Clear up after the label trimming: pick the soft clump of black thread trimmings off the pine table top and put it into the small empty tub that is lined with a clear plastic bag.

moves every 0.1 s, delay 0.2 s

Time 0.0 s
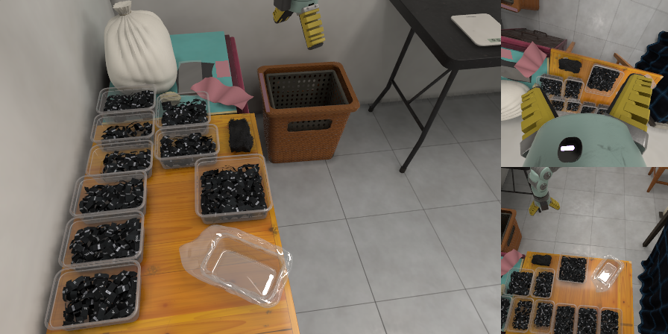C551 R524603422501600500550500413087e557544398

hold
R497499501501497501500
R493499502501493503496e504510506
R489498503502488505500e505513508
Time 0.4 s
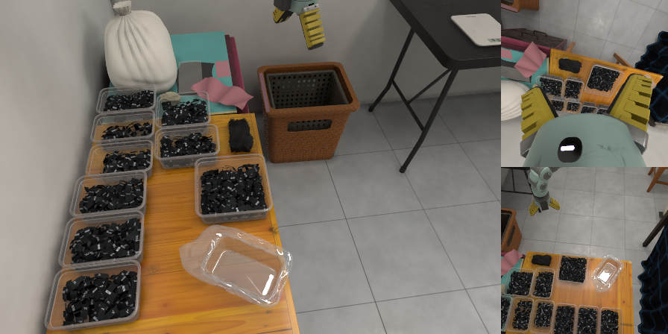C551 R524603422501600500550500414087e557544398

R487497505503484506500
R485496504503483506500
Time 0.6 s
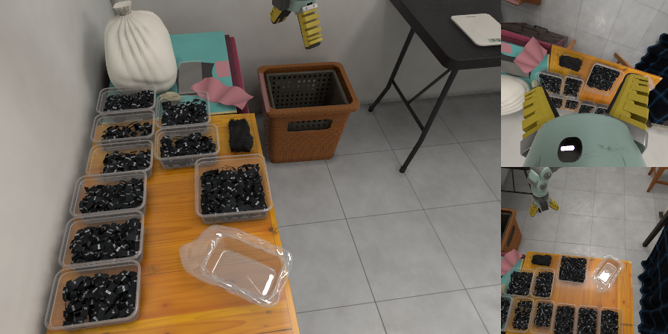C551 R522602422498600501556502417083e557545399

R485496505503482507496
R485496505503482507500e498502503
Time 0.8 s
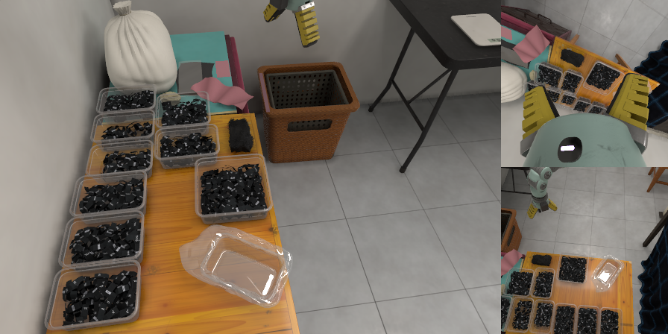C551 R519602423493600503565507425083e558548401

R485496505504482506497e495499500
R483496505505482505500e494501501
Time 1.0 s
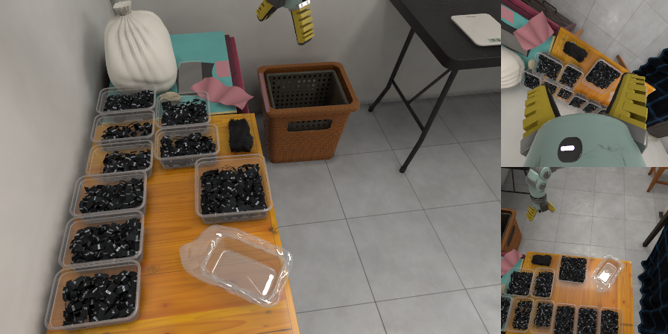C551 R516601424488599504574512434080e558549402

R484496505505482505497
R485496505505482505500
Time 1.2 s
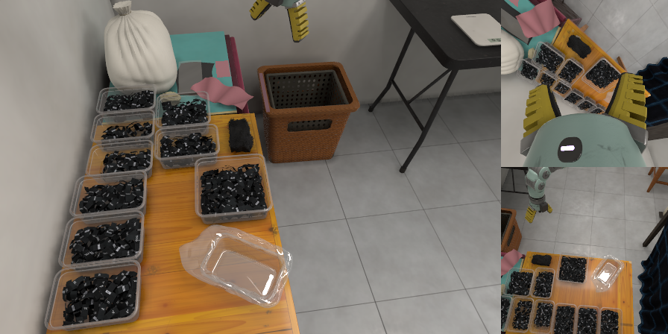C551 R513600425484599505582516445078e557549402

R485496505506482504497
R484495505507482503500
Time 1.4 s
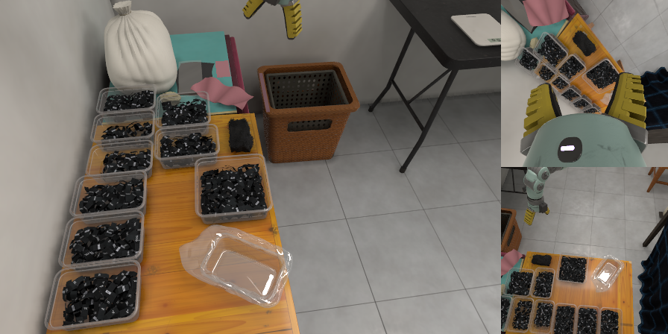C551 R510599426479598506588521457075e555550403

R484495504507482503497
R485495504508482503500
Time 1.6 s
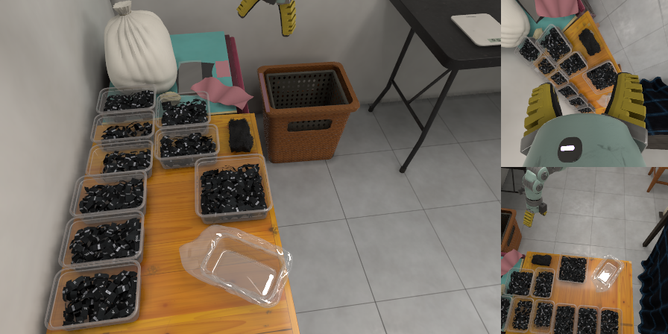C551 R506598427476597507592525470073e555551404

R485495504508483502497
R485495504509484501500
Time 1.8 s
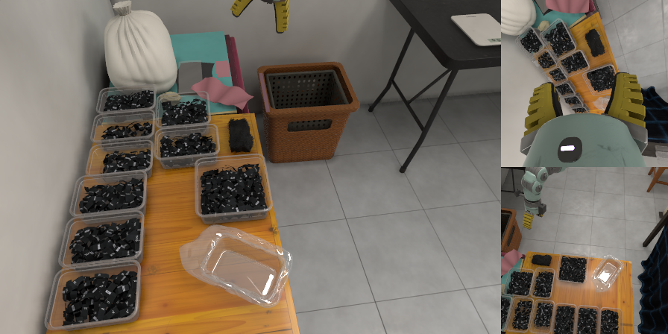C551 R503597428473596509595528484071e553552406

R485496504509485501500
R488497502508487500500
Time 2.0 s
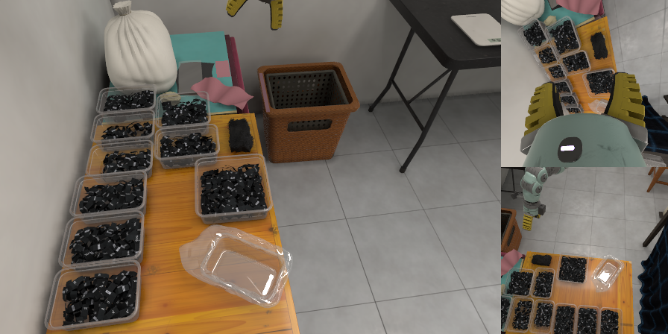C551 R500596429471595511596529497069e552554407

R491497502506490500500
R494498501504493500500
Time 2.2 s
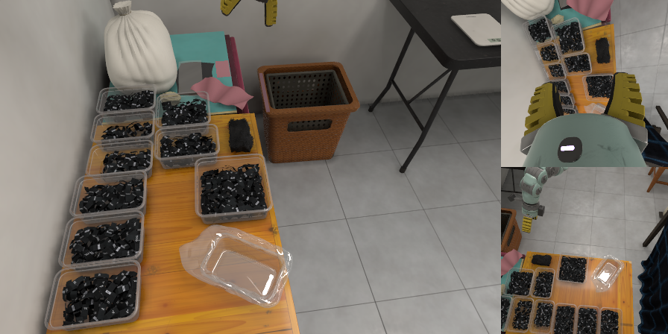C551 R497595430469594514595529510069e550555408

R498500500502497500497
hold
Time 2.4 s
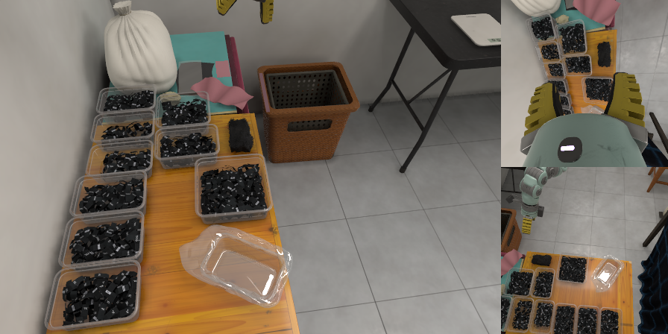C551 R495595430468594516594529517069e549555409

hold
hold
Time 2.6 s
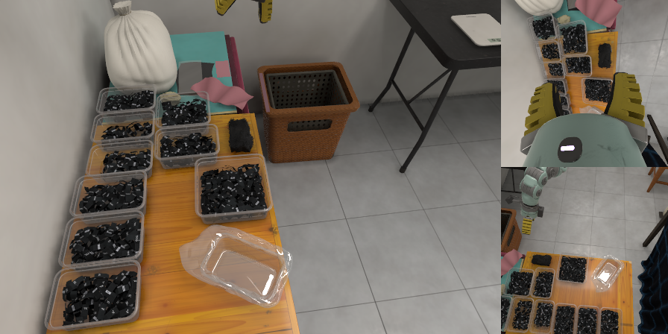C551 R495595430468593516594529519069e548556410

hold
hold
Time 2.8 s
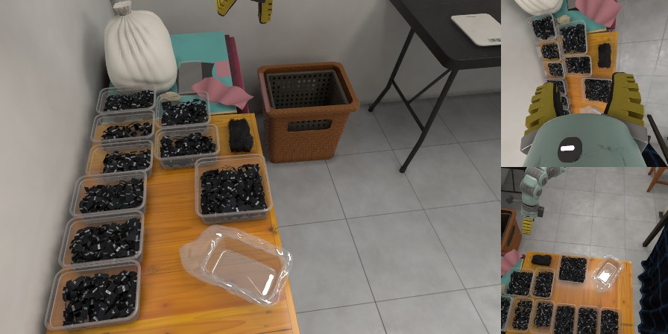C551 R495595430468593516594529519067e549556410

R500502500
R500506500e500506500
R500511500e500512500
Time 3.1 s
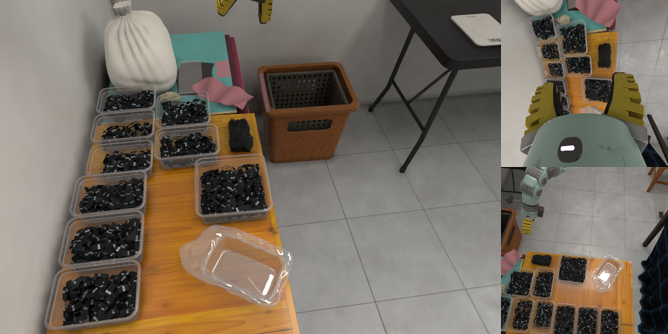C551 R495595430468593516594529519067e549556410

R500515500e500516500
R500518500e500518500
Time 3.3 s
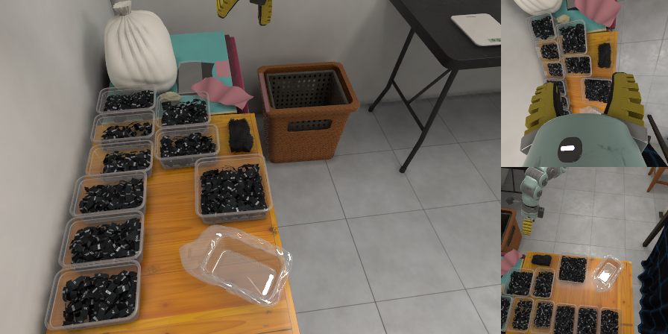C551 R495597430468593516594529519067e549556410

R500522500e500521500
R500526500e501523500
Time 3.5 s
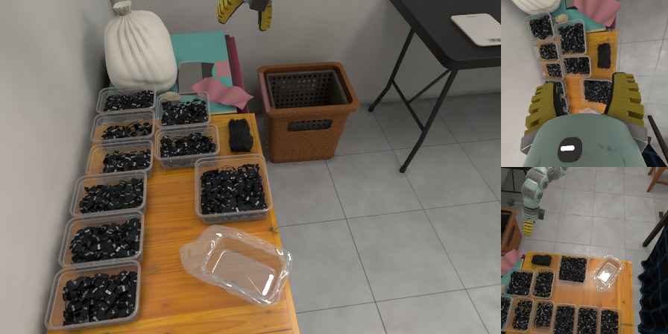C551 R495600430468593516594529519067e549560410

R500525500e501522500
R500521501e501520500
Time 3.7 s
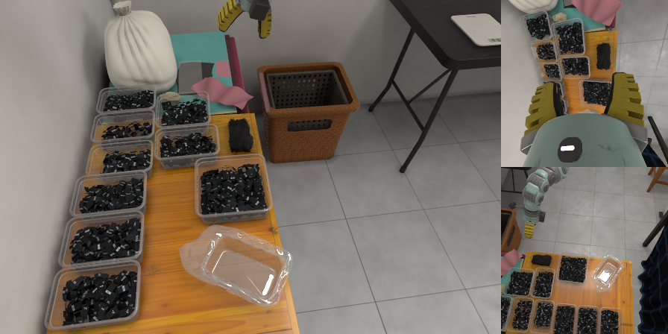C551 R495605430468593516594528519067e549564410

R500519501e500520500
R500520500e500521500
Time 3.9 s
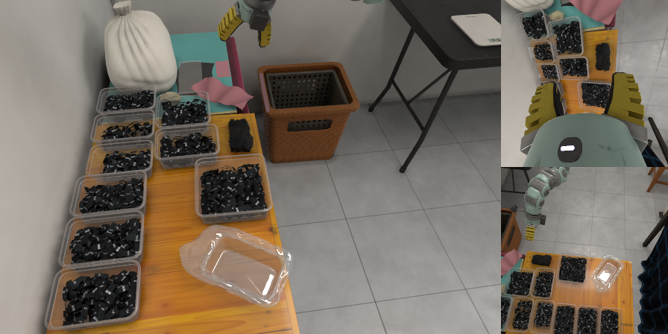C551 R495611430469593516594528519067e549569410

R500521500e500522500
R500521500e500522500
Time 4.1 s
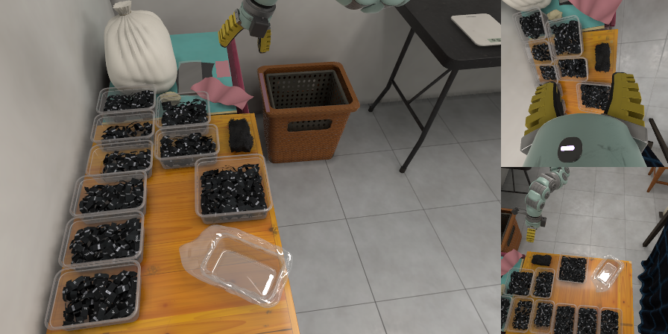C551 R495615430468593516594529519067e549573410

R500522500e500522500
R500523500e500522500
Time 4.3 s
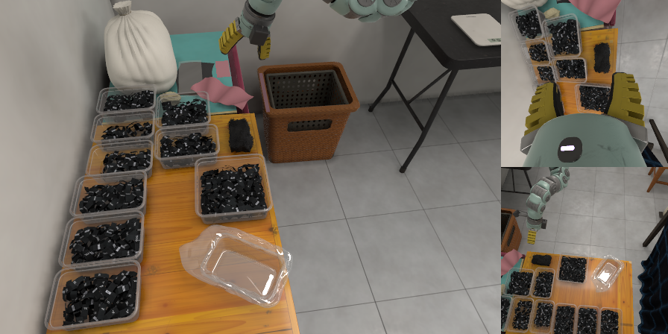C551 R495619430468593516594529519067e549578410

R500522500e500522500
R500522500e500522500
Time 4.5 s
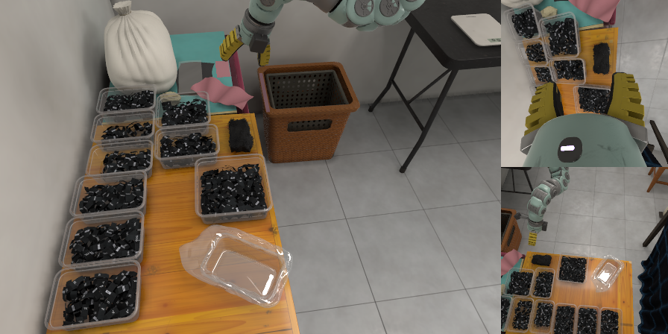C551 R495624430468593516594529519067e549582410

R500521500e500522500
R500522500e500522500
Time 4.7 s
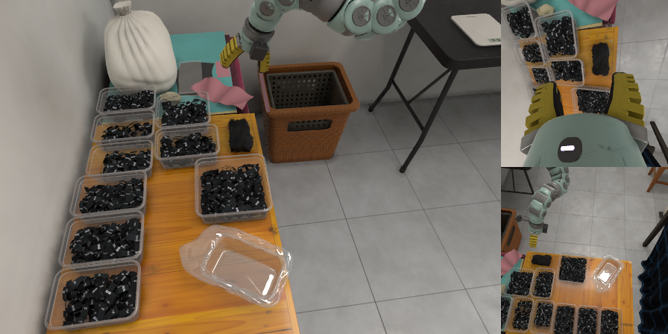C551 R495629430468593516594529519067e549587410

R500521500e500522500
R500522500e500522500
